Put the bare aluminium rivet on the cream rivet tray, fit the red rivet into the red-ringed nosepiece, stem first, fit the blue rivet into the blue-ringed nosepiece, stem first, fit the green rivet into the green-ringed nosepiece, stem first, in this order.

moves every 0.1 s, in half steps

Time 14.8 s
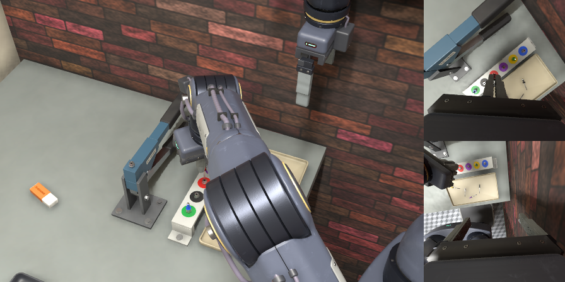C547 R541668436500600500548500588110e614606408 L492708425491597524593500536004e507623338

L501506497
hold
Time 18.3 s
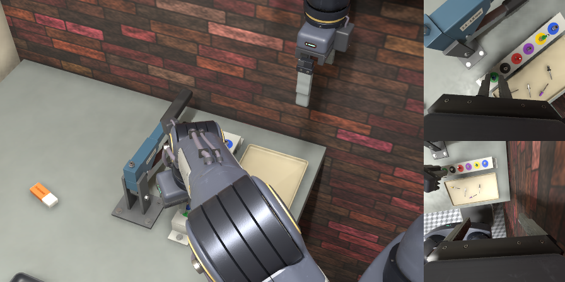C547 R541668436500600500548500588110e614606408 L485717409490597524594500535018e503620328

hold
hold
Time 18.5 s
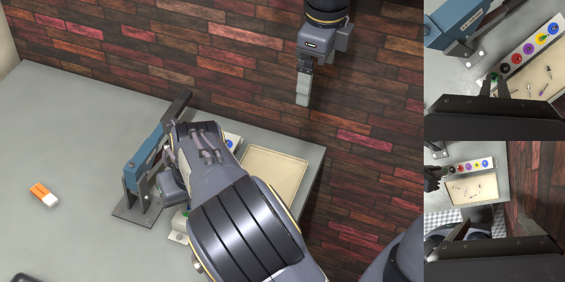C547 R541668436500600500548500588110e614606408 L485717409490597524593500535006e503620328

hold
hold
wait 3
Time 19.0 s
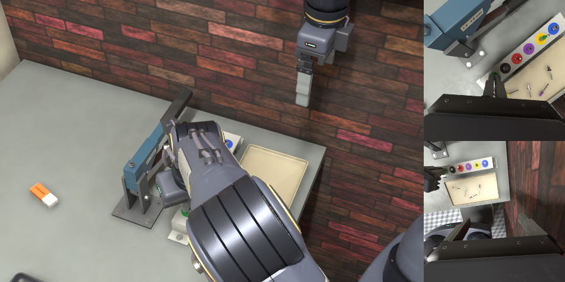C547 R541668436500600500548500588110e614606408 L485717409490597524593501536004e503620328

L502486499
L502470499
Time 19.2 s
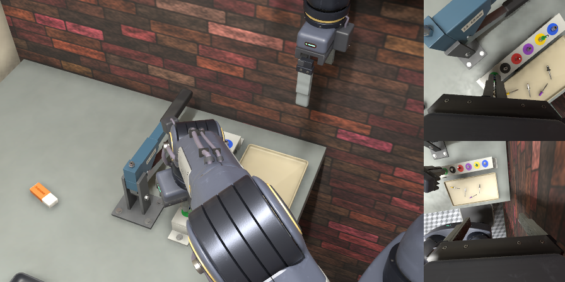C547 R541668436500600500548500588110e614606408 L485715409490597524593501536004e504620328

L502448499
L503434501
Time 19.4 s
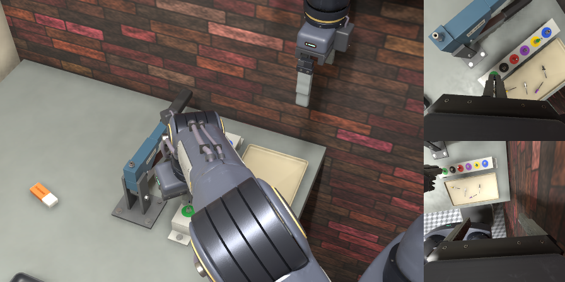C547 R541668436500600500548500588110e614606408 L485709409490597524593501536004e504618326

L509442516
L517462537
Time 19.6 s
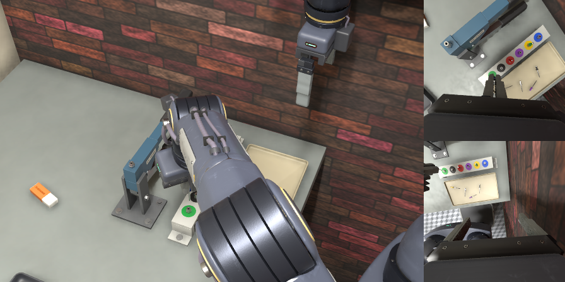C547 R541668436500600500548500588110e614606408 L486704411490597524593500535004e506617325

L527484563
L537494583
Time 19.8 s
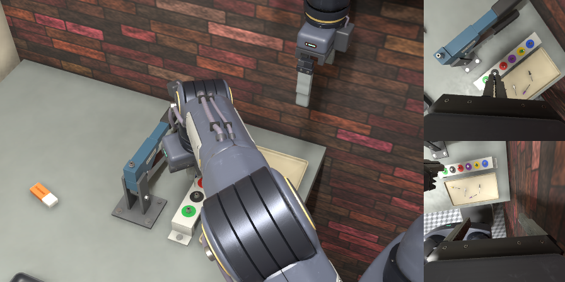C547 R541668436500600500548500588110e614606408 L489703418491597524594500535004e507618330

L543498593
L545498597
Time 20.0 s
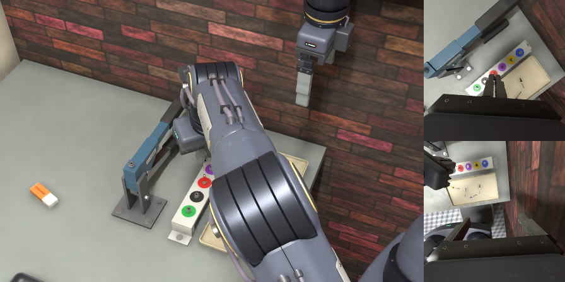C547 R541668436500600500548500588110e614606408 L493703428490597524593501535004e509622338

L544498595
L541500590502500499500
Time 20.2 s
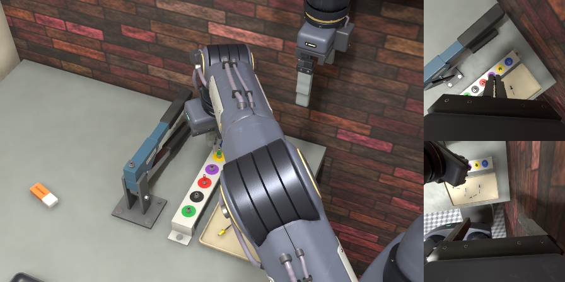C547 R541668436500600500548500588110e614606408 L498703438490597523593501535004e512626346

L534506575
L528512560
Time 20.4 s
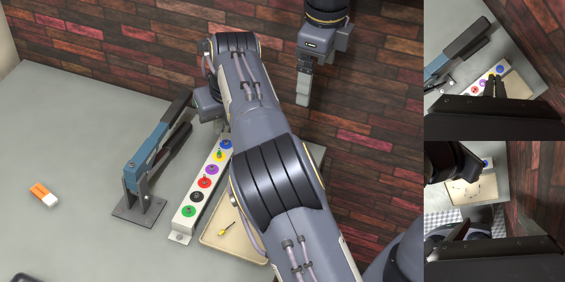C547 R541668436500600500548500588110e614606408 L501704446491597524593500536004e514632353

L518520538
L509522520
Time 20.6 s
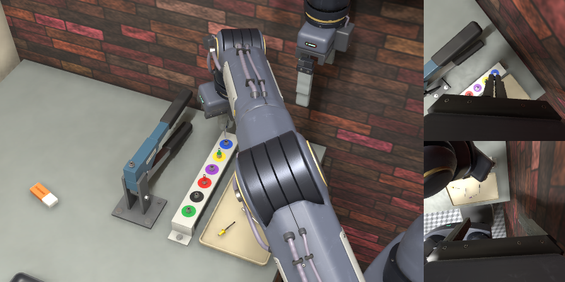C547 R541668436500600500548500588110e614606408 L503706449491597524593500536004e516635358

L504518507
L503510501
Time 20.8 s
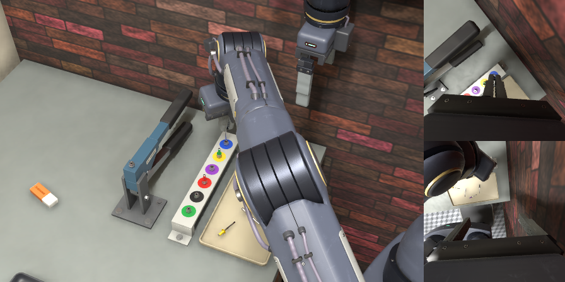C547 R541668436500600500548500588110e614606408 L503708450491597524593500536004e516637359

L501506497
L501504497
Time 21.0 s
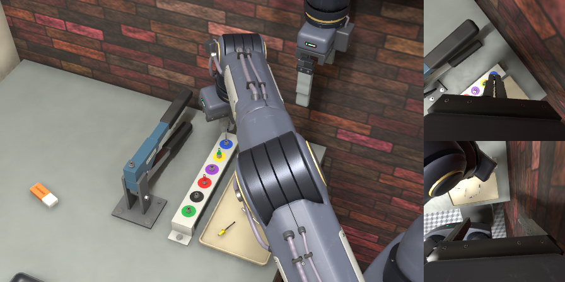C547 R541668436500600500548500588110e614606408 L503708450491597524593500536004e516637359

hold
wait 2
L500498496
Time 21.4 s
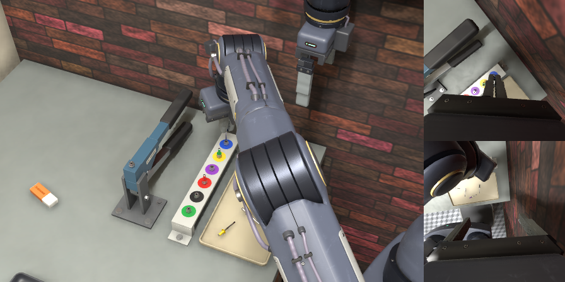C547 R541668436500600500548500588110e614606408 L503709450491597524593500536004e516637359

hold
L498500497
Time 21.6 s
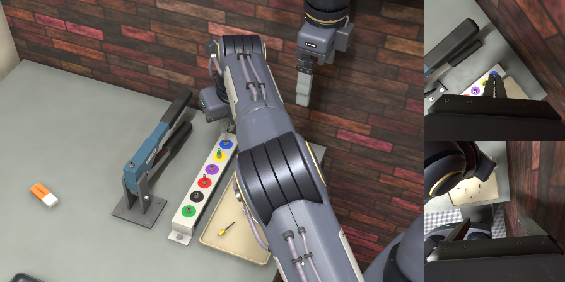C547 R541668436500600500548500588110e614606408 L503709450491597524593500536004e516637359

L499502498
L501506497
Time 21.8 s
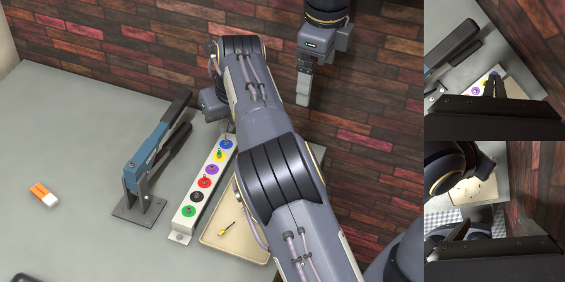C547 R541668436500600500548500588110e614606408 L503709450491597524593500536004e516637359

L501506497
L501508497
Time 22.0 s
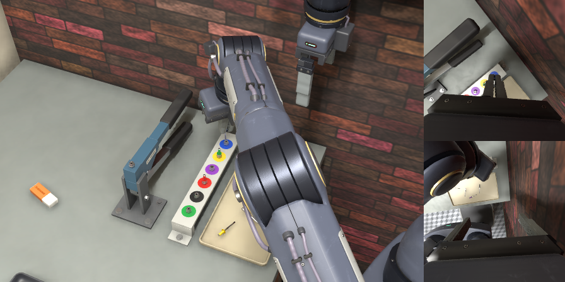C547 R541668436500600500548500588110e614606408 L503709450491596525593500536004e516637359

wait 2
L501502497
L501496497
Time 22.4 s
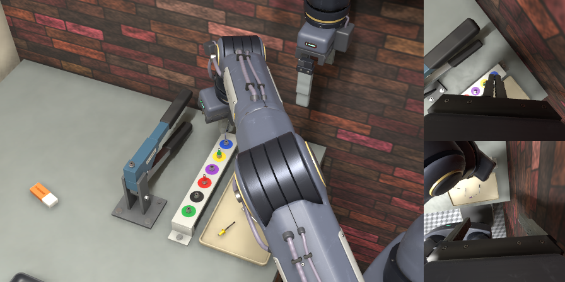C547 R541668436500600500548500588110e614606408 L503709450491597524593500536004e516637359

L501494497
L502492496
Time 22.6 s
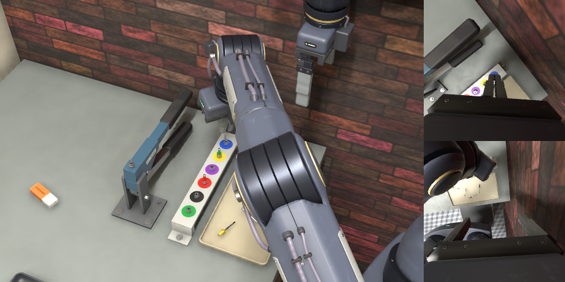C547 R541668436500600500548500588110e614606408 L503709450491597524593500536004e516637359

hold
L502498499
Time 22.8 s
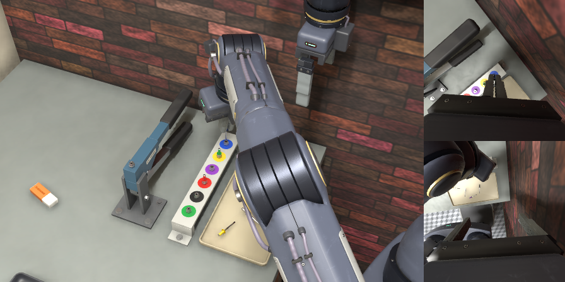C547 R541668436500600500548500588110e614606408 L503708450491597524593500536004e516637359

hold
L501500497
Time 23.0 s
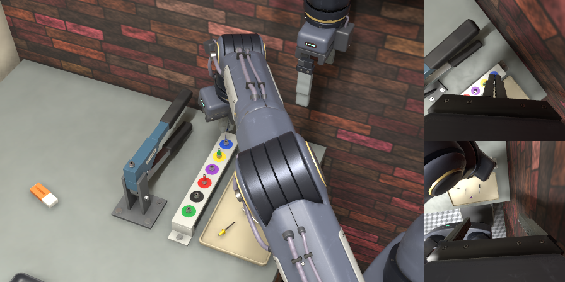C547 R541668436500600500548500588110e614606408 L503708450491597524593500536004e516637359

hold
hold
hold
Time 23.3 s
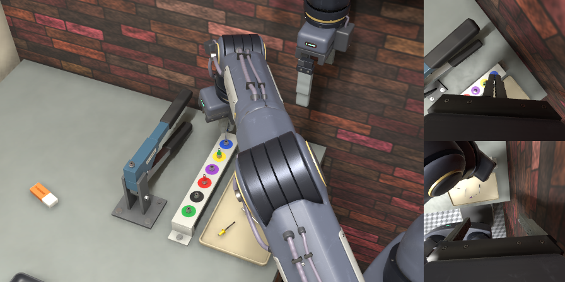C547 R541668436500600500548500588110e614606408 L503708450491597524593500536004e516637359

L499500498
L501502497
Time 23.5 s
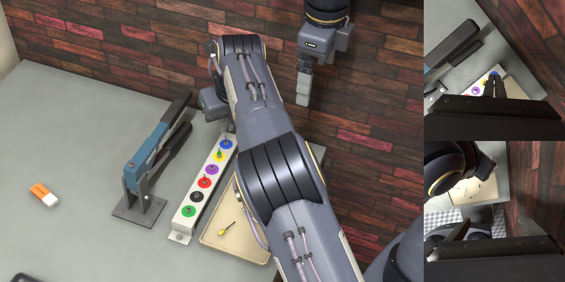C547 R541668436500600500548500588110e614606408 L503709450491597524593500536004e516637359

L501506497
L501508497
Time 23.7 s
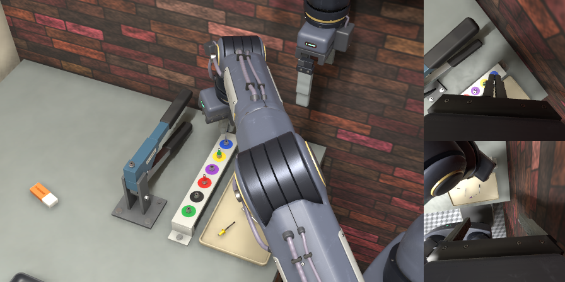C547 R541668436500600500548500588110e614606408 L503709450491597524593500536004e516637359

L499506498
hold
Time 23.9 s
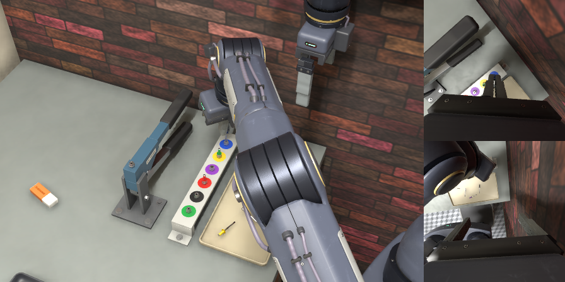C547 R541668436500600500548500588110e614606408 L503710450491597524593500535004e516637359

hold
L499510498
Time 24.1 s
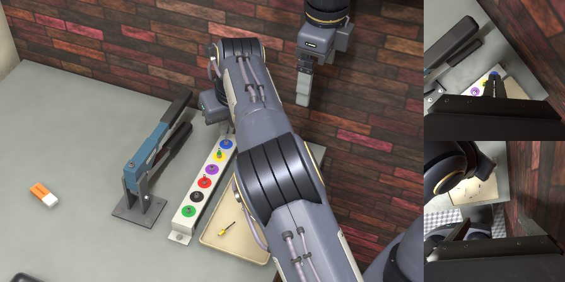C547 R541668436500600500548500588110e614606408 L503710450491597524593500535004e516637359

L499524498
L501532497
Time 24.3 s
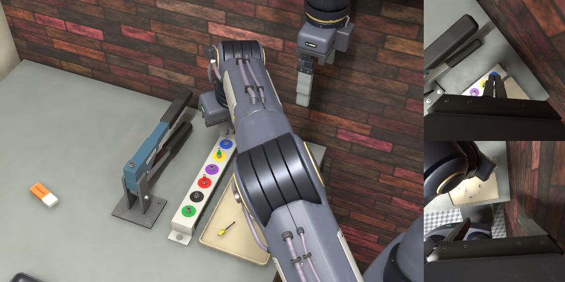C547 R541668436500600500548500588110e614606408 L503711450491596525593499536004e516638359

L501538497
L499536498
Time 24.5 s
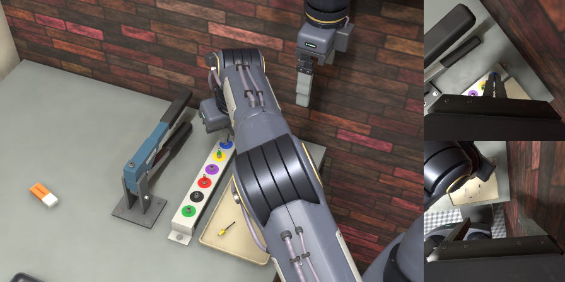C547 R541668436500600500548500588110e614606408 L503716450491597524593500536004e516639360

L499510498500500500513
L499502498
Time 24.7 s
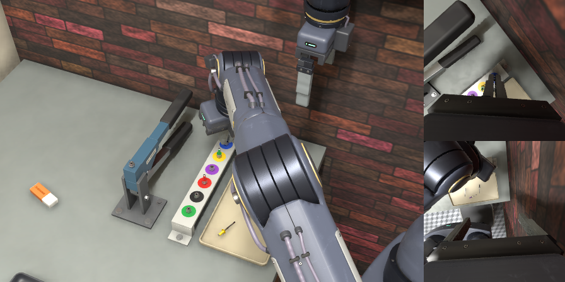C547 R541668436500600500548500588110e614606408 L503717450491597524594500535004e515639360

hold
hold
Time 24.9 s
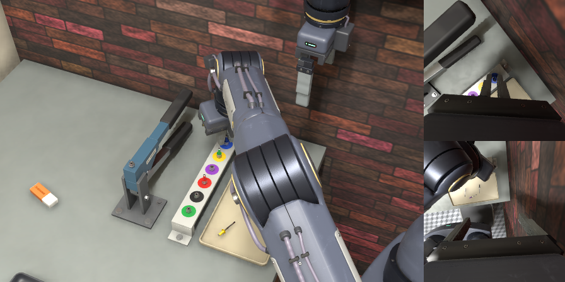C547 R541668436500600500548500588110e614606408 L503717450491597524593500536017e515639360

hold
hold
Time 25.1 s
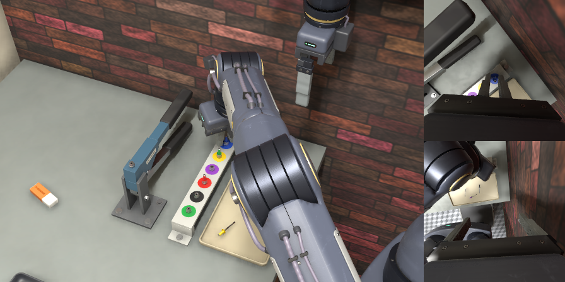C547 R541668436500600500548500588110e614606408 L503717450491597524593500535017e515640360

hold
hold
hold
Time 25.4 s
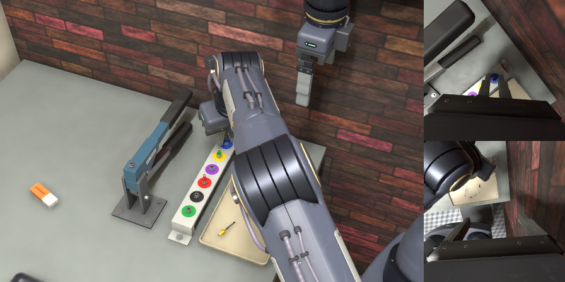C547 R541668436500600500548500588110e614606408 L503717450491597524594500535017e515639360

L501486497e495500496
L499474494e495494491
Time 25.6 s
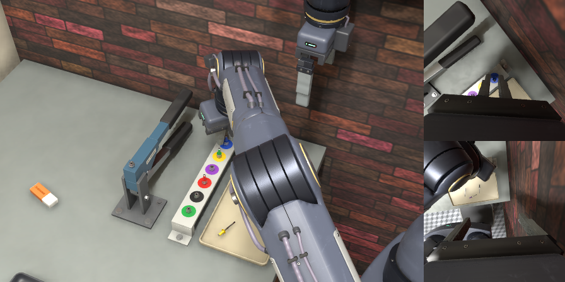C547 R541668436500600500548500588110e614606408 L503716450491597524594500535017e515639360

L496460489e496484486
L493456481e496478481
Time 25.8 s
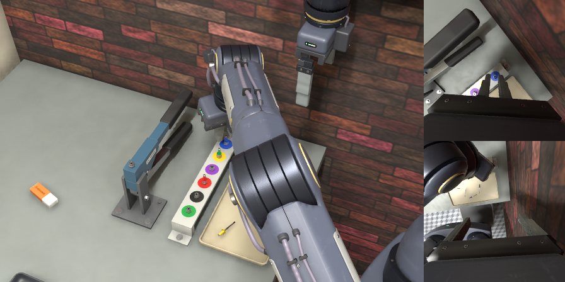C547 R541668436500600500548500588110e614606408 L502712449491597524594500535017e515638359

L489468469
L486494460
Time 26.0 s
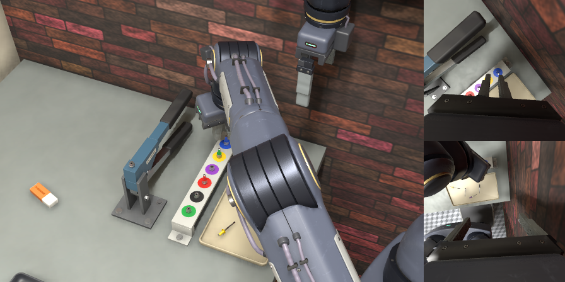C547 R541668436500600500548500588110e614606408 L501709445491597524594500535017e514635356

L487514466
L491526477
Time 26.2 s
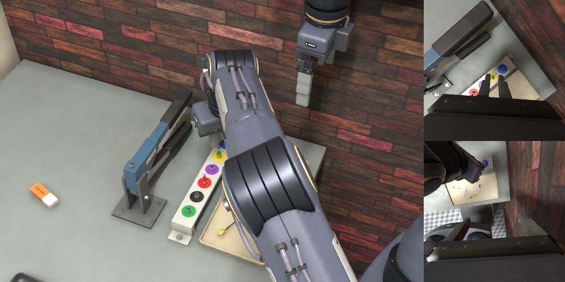C547 R541668436500600500548500588110e614606408 L500711442491597524594500535017e512633353

L498530489
L499526491
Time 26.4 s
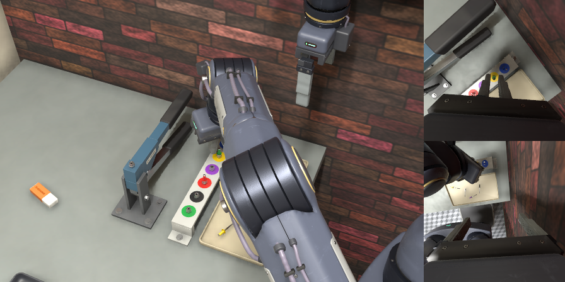C547 R541668436500600500548500588110e614606408 L500715442491597524594500535017e512633353

L500516496
L500508496
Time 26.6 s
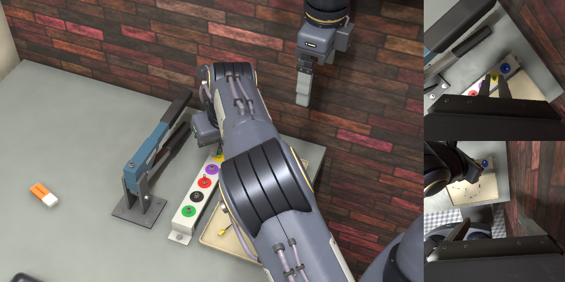C547 R541668436500600500548500588110e614606408 L499716441491597524594500535017e511634353

L501504497
hold
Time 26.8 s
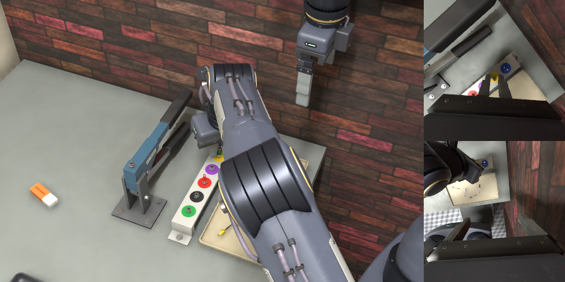C547 R541668436500600500548500588110e614606408 L499717441491597524594500535017e511634353

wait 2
L502498499501500502483
hold
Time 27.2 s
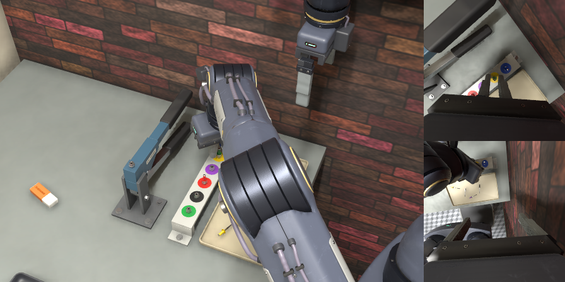C547 R541668436500600500548500588110e614606408 L499717441491597524593500536017e511634353

L501498497500500500500
hold
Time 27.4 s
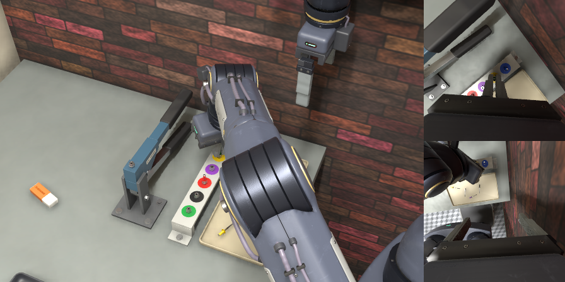C547 R541668436500600500548500588110e614606408 L499717441491597524593500535004e512634353

hold
hold
L501498497
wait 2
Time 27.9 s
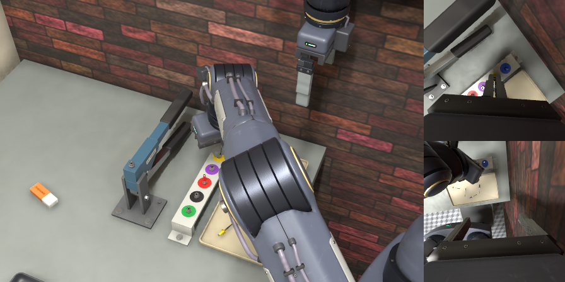C547 R541668436500600500548500588110e614606408 L499717441491597524593500535004e511634353

L501486497
L501470497
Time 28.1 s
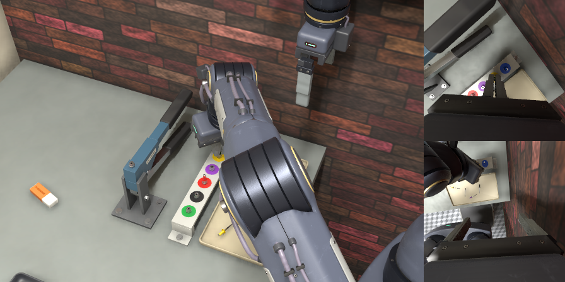C547 R541668436500600500548500588110e614606408 L499715441491597524593500536004e512634353

L501446497
L500434496
